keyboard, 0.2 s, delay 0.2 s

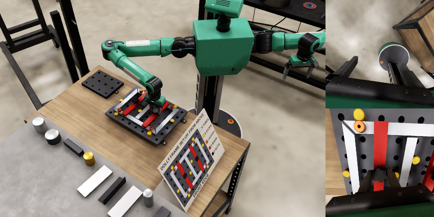R -76 1315 1189, 0 100 0, -91 0 41, 36. L 667 1080 1209, 0 100 0, -100 0 -5, 110. Base. Camera 1411, -2 74 68, 100 3 0

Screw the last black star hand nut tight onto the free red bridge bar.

R> e22 x36
